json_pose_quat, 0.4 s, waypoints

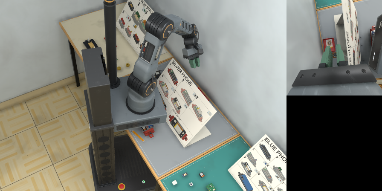R 386 104 323, 15 -55 -82, -96 -28 1, 15. Base. Camera -243 -931 1560, 19 57 -80, 97 -25 6
{"arm": {"position": [0.386, 0.104, 0.323], "rotation": [0.182, 0.764, -0.573, 0.234], "gripper": 0.015}, "base": [0.000, 0.000, 0.000]}

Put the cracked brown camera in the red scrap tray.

{"arm": {"position": [0.425, 0.118, 0.303], "gripper": 0.006}}
